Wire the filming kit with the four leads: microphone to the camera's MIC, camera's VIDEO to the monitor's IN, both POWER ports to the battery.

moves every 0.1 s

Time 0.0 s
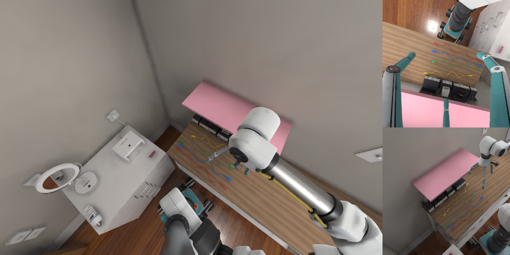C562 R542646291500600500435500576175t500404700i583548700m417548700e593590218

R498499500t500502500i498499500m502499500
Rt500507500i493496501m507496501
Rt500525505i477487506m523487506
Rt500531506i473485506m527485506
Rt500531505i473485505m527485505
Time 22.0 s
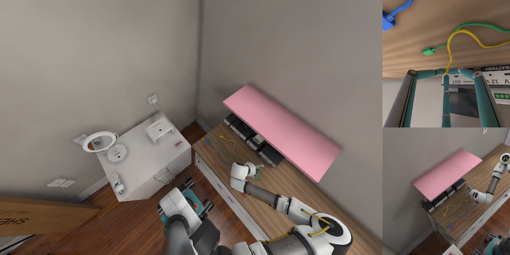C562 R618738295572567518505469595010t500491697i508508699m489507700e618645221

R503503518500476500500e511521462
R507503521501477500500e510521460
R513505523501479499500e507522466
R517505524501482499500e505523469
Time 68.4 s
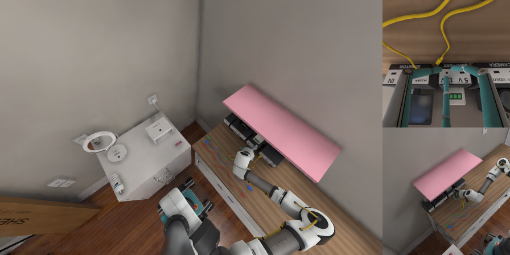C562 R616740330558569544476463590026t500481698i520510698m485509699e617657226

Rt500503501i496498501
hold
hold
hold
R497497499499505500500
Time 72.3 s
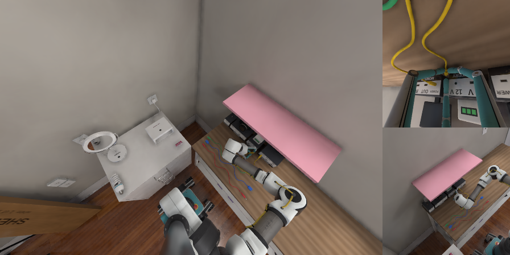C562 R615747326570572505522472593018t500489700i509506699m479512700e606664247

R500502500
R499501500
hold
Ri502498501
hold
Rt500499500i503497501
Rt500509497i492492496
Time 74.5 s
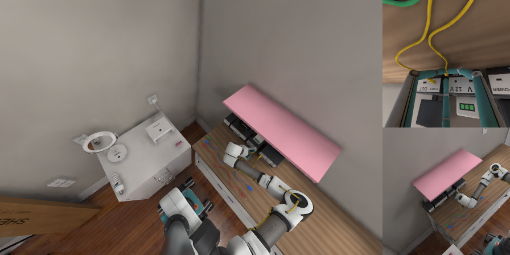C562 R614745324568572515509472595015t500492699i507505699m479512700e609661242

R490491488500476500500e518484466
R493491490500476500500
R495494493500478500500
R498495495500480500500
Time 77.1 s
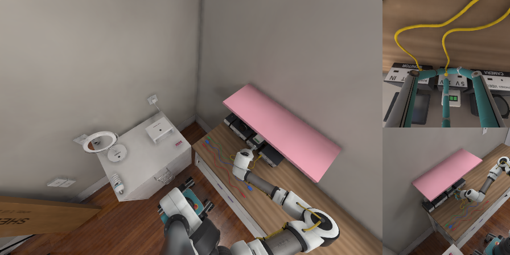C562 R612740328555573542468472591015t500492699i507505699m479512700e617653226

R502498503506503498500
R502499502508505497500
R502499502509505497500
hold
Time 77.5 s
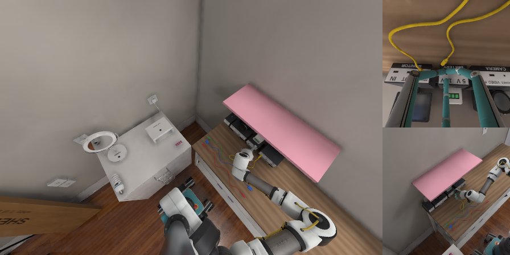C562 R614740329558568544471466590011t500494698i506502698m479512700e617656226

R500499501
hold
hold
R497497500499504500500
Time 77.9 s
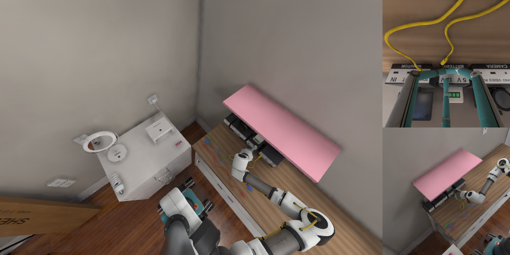C562 R614740329559566546472464589011t500494698i506502698m479512700e617657225

R496496500499509499500
R494495501498515499500
R493495502498519499500
R492495502497521499500
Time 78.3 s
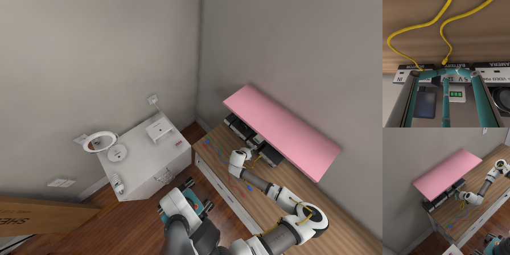C562 R613739329565567536484465592011t500494698i506502698m479512700e615658232

R492496502497521499500e482505536
R492497501497519499500e483504532
R494498501498517499500
R495499500498513499500
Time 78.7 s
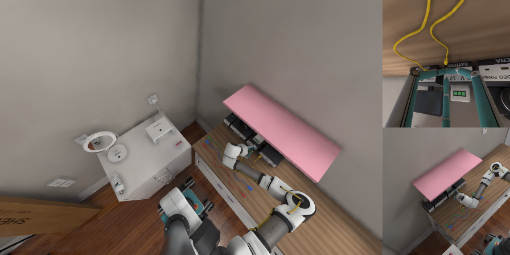C562 R612738328572567519504468595011t500494698i506502698m479512700e609660243

R496500500499509499500
R497499500499505499500
hold
hold
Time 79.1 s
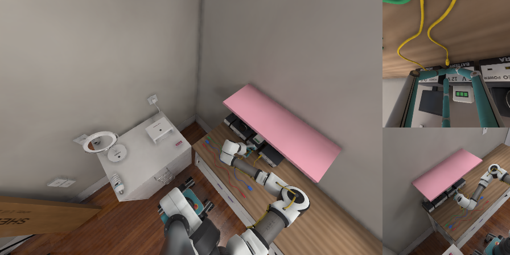C562 R612738327574567513512469594011t500494698i506502698m479512700e607661246

hold
Rt500493501i506505501m510495500
hold
hold
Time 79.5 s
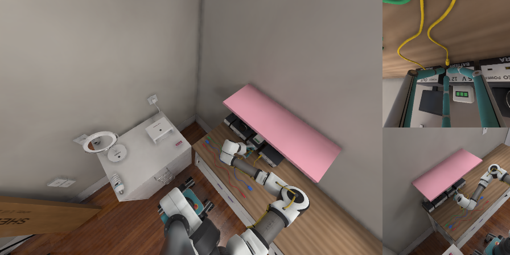C562 R612738327574566512512469594013t500488699i511506699m487507700e607661246

hold
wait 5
R503503502
R507508503
R510514504
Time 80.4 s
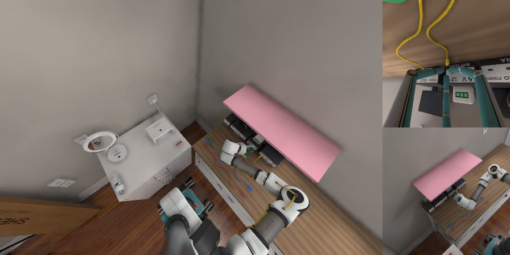C562 R613740328574566512512469594014t500487699i512507699m489507699e607662246

R510516504500501501500
R507516502
R504514502
R501513501
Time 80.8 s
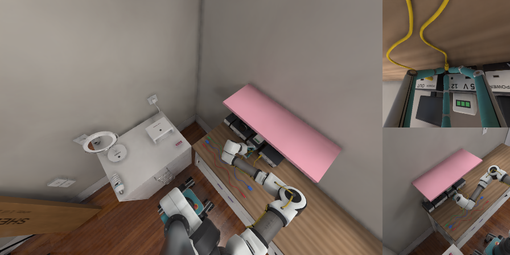C562 R616745328573567512513469594014t500487699i512507699m489507700e607665246

R500511500
R499507500
hold
Ri500499501
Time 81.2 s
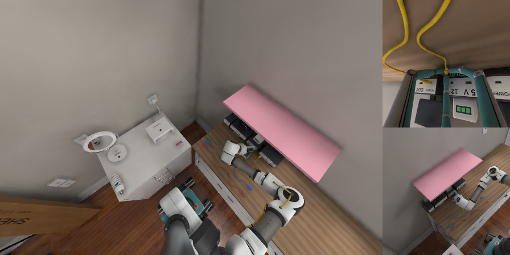C562 R616748329573567512513469594014t500487699i511507699m489507700e607667246

Rt500499500i501498501
Ri502497502
Rt500499501
Rt500516495i485488493
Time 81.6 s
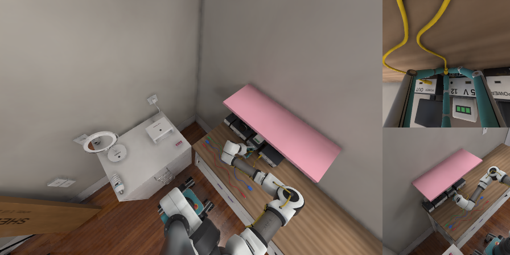C562 R616748329573567512513469594013t500487700i510507700m489507700e607667247

Rt500517495
Rt500515495
Rt500510497i490485494
Ri492483494
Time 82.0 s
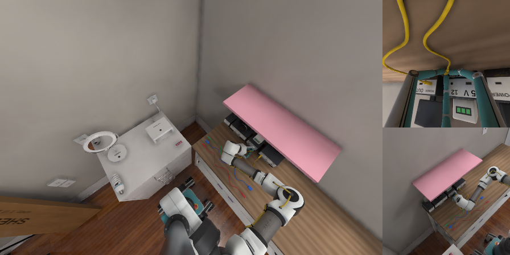C562 R616748329573567512513469594009t500491699i506509699m489507700e606667246

Ri493483495
hold
hold
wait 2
R499496500e501496500
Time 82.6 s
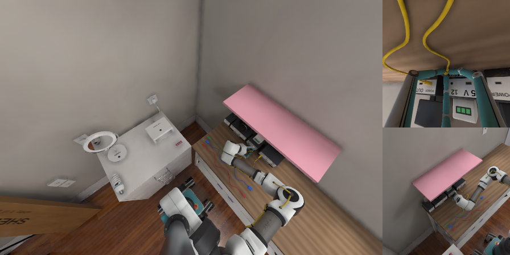C562 R616748329573567512513469594010t500491699i507509699m489507700e607667246

R498493499500499499500e502494499
R495490496500495499500e506491492
R492489492500489499500e511489484
R490489488500484500500e515487476
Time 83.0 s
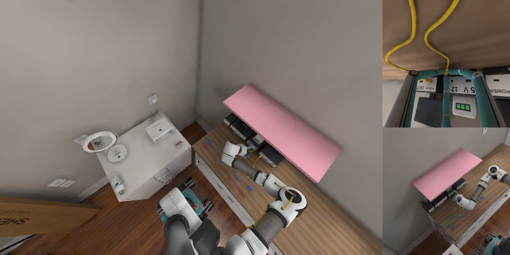C562 R615746327573567515508469595010t500491699i507508699m489507700e608664244

R490489487500481500500e518486470
R492489487500479500500e518485466
R495491489500479500500e518486464
R499492492500480500500e516486465
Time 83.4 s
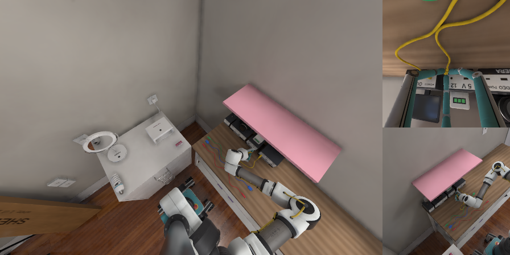C562 R612743325568567531487469594010t500491699i507508699m489507700e614660235

R503495495500483500500
R505496497500487500500
R504497499500490499500
R503498500
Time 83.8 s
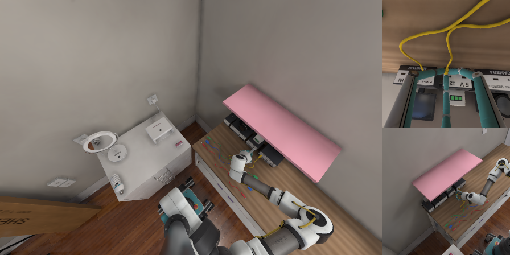C562 R613742324562567541473469591010t500491699i507508699m489507699e617657226

hold
hold
R499499500
hold
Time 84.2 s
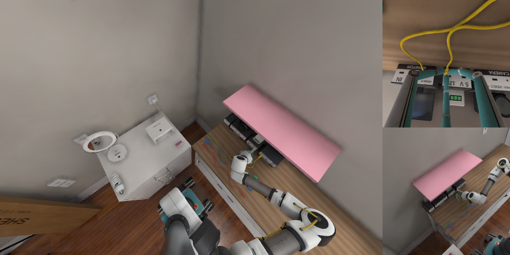C562 R614742325561566543469469590010t500491699i507508699m489507700e617656225

hold
R498498504500495501500
R497497507500490502500
R499496509500489502500
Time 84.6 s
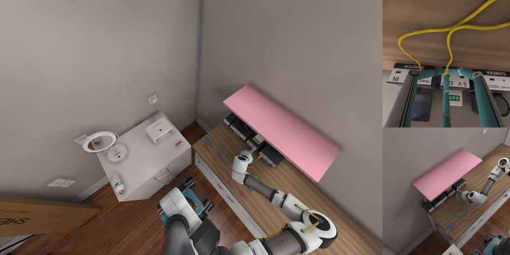C562 R613741326557567547465469588010t500491699i507508699m489507699e618656224

R500496509500491501500
hold
hold
hold
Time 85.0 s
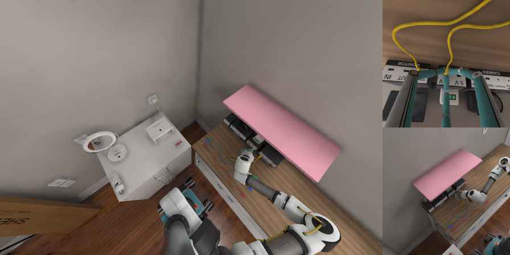C562 R613741328554567550460469586010t500491699i507508699m489507700e618655222

hold
R500499501
R501499501
R503499503
R504499504
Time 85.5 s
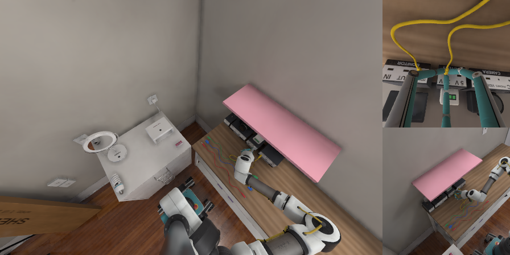C562 R614741329554567550460469586010t500491699i507508699m489507700e618655222

hold
hold
hold
R501498501502502501500
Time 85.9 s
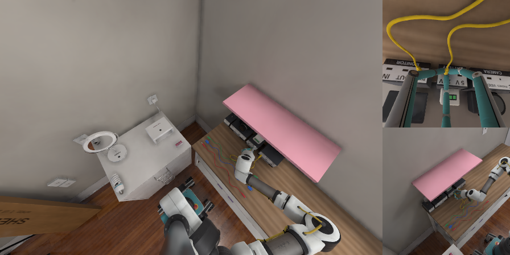C562 R615741329554568550460469586010t500491699i507508699m489507700e618655222

R502498502505505502500e500503499
R504498503507507503500
R504499504507507503500
R504499503505505502500
